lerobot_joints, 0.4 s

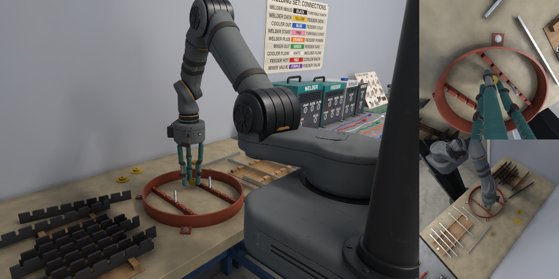R joints -15 27 41 110 -9 34 -21, 561 -35 34, 0 0 -100, 0 -100 0, 34. Torso joints 792. Base. Camera -123 482 440, 72 -63 -30, -66 -75 -1
{"j1.pos": -14.8, "j2.pos": 26.9, "j3.pos": 40.5, "j4.pos": 110.0, "j5.pos": -8.8, "j6.pos": 34.4, "j7.pos": -20.8, "grip.pos": 27, "t1.pos": 792.5, "forward.pos": 0.0, "left.pos": 0.0, "turn_left.pos": 0.0}

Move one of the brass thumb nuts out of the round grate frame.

{"j1.pos": -11.4, "j2.pos": 22.6, "j3.pos": 37.9, "j4.pos": 99.9, "j5.pos": -13.0, "j6.pos": 49.5, "j7.pos": -24.1, "grip.pos": 0, "t1.pos": 792.4, "forward.pos": 0.0, "left.pos": 0.1, "turn_left.pos": 0.0}
